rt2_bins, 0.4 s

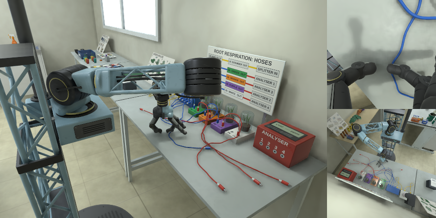R 502 45 18, 4 -2 -100, 88 -48 5, 21, tips 0 -23 158, 30 121 160, 0 22 160, -30 118 163. Base. Camera -23 -839 659, 46 78 -43, 86 -51 0

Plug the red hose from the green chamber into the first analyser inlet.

0 128 128 137 128 128 128 218 128 128 128 128 129 128 128 128 128 128 129 127 128 128 128
